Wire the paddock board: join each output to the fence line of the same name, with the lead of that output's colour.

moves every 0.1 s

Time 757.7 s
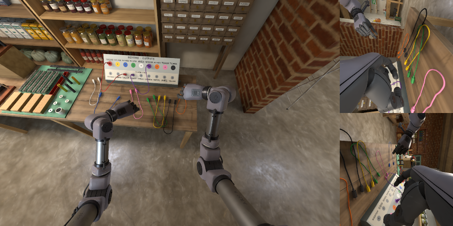C563 R520629350483567572402492484047t515504623i524588625m505543574r489540566l473537560e541638255 L440653340497567574402514483008t516470608i522438609m505457575r489459566l473463559e420649227 E500563

L507548514501498501500t500500501i500501500m500500499r500501500l500499500
L506546512t500499499i500502499
L504537507500499500500t500501501i500498502m500500501l500500501
L501528503
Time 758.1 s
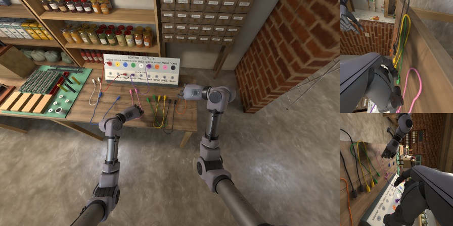C563 R520629350483567572402492484047t515504623i524588625m505543574r489540566l473537560e541638255 L442672344495567574403514481005t516468608i522439609m505457574r489460566l473462560e428651227 E500563

L500522501
L500518500
L500513498500501500500
L500507495
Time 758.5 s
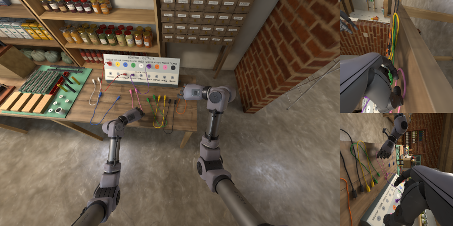C563 R520629350483567572402492484047t515504623i524588625m505543574r489540566l473537560e541638255 L442678344495567574403514482006t516468608i522439610m505457574r489460566l473462560e429651226 E500563

L499503490500501500500
L500501486500502500500
L499501482500502500500
L499502479500502500500
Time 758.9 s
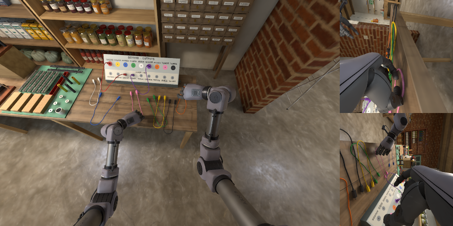C563 R520629350483567572402492484047t515504623i524588625m505543574r489540566l473537560e541638255 L441679337497567575402514484006t516468608i522439610m505457574r489460566l473462560e427652221 E500563

L498501477500503500500
L497501477499503500500
L497501477499503500500i500499500
L498501478500503500500t499501501
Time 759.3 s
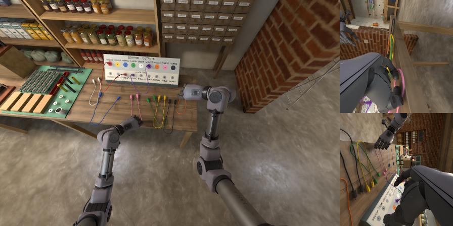C563 R520629350483567572402492484047t515504623i524588625m505543574r489540566l473537560e541638255 L441679328500567574402513488006t516468608i522438610m505457574r489460566l473462560e422652212 E500563

L498502477
L497502477500502500500
L497503478500504500500
L497505480499504500500t501499499
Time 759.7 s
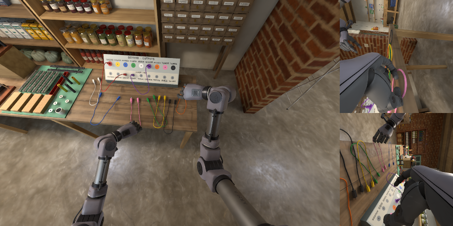C563 R520629350483567572402492484047t515504623i524588625m505543574r489540566l473537560e541638255 L439680319503567574401513492007t515469609i522438610m505457574r489460566l473462560e416651204 E500563

L497504482500503500500
L498502486500502500500i500501500
L499498495
R499501501 L500492504
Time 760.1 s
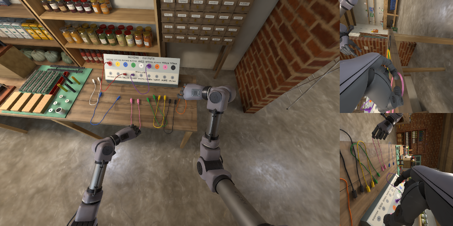C563 R520629350483567572402492484047t515504623i524588625m505543574r489540566l473537560e541638255 L439680315505567574401513494006t516469608i522439610m505457574r489460566l473462560e412649199 E500563

R496507504 L501485511500499500500
R491515508 L502481514500498500500
R484526514 L505477519500496500500
R478533519 L508474525500493500500
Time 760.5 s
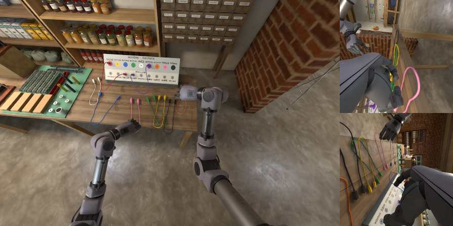C563 R515637354483568572402492484047t515504623i524588625m505543574r489540566l473537560e538638255 L440671321501567574401513490006t516469608i522439610m505457574r489460566l473462560e415650205 E500563

R476538521 L512471531500491500500
R475540522 L515469535500490500500
R475541522501500500500 L516469535500490500500
R474541522 L515469535500490500500
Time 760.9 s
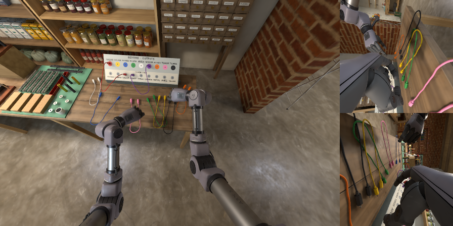C563 R504655364483567572402492484047t515504623i524588625m505543574r489540566l473537560e532635256 L446658336491567574404514476006t516469608i522439610m505457574r489460566l473462560e433653220 E500563

R474540522 L514470535500489500500
R475540522 L515470536501489500500
R482533519 L514473532500491501500
R489528514 L512475528500492501500
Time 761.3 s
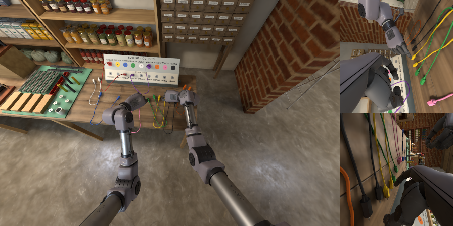C563 R495670372483567572402492484047t515504623i524588625m505543574r489540566l473537560e531628264 L452645350480567571408513462006t516468608i522439610m505457574r489460566l473462560e451648236 E500563

R495521510 L508482520500494500500
R497517507 L506489512500496500500
R498510504 L503495505
L501499502501499500500
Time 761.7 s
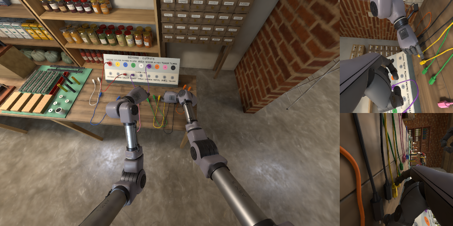C563 R494676375483567572402492484047t515504623i524589625m505543574r489540566l473537560e532623269 L454641355476567570410513457006t516468608i522439610m505457574r489460566l473462560e457645243 E500563

hold
hold
R501502500t500501498i500498497
R501503501t501505493i500495493
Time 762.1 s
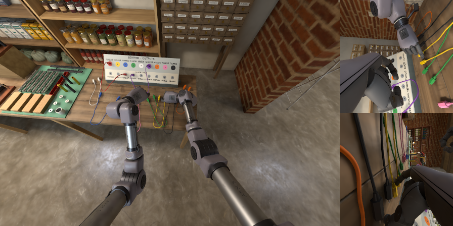C563 R494676376483567572402492484046t514505622i524587623m505543574r489540566l473537560e533623269 L454641355476567571411514457006t516468608i522439610m505457574r489460566l473462560e457645242 E500563

R500504502
R500504503t501505493i500495493
R500504503500501500500t501505493i500495493
R500504503t501505493i500495493
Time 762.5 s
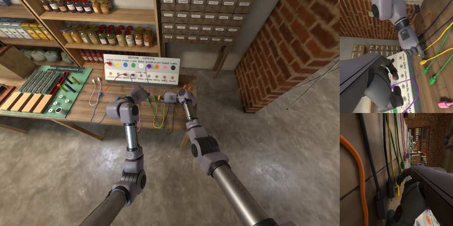C563 R494678377483567572402492485035t515512612i524580613m505543574r489540566l473537560e533620272 L454641355476567571411514457006t516468608i522439610m505457574r489460566l473462560e457645242 E500563

R499504502t501505495i500495496
R500503502t500505497i500495498
R500502502500501500500t500505499i500495500
Ri500495500
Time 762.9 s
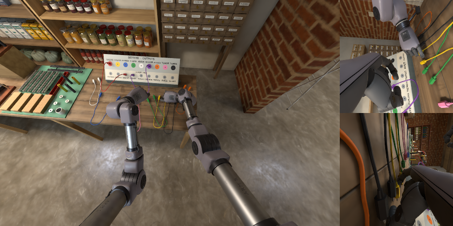C563 R494678378484567573401491485026t516518609i523575610m505543574r489540566l473537560e533618274 L454641355476567571411514457006t516468608i522439610m505457574r489460566l473462560e457645242 E500563

R500502500500501500500t500506500i500495500
Ri500495500
R501502499500501500500i500495500
R501502499500502500500t500502500i500495500
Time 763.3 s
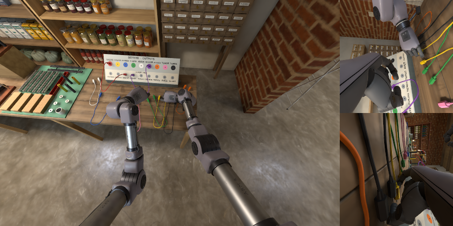C563 R494678378484567573401491487019t516523609i523570609m505543574r489540566l473537560e533618273 L454641355476567571411514457006t516468608i522439610m505457574r489460566l473462560e457645242 E500563

R501502499500502501500t500502500i500495500
R501502499499501501500
R502502499499501501500t500502500i500495501
R502502499500502502500t500502500
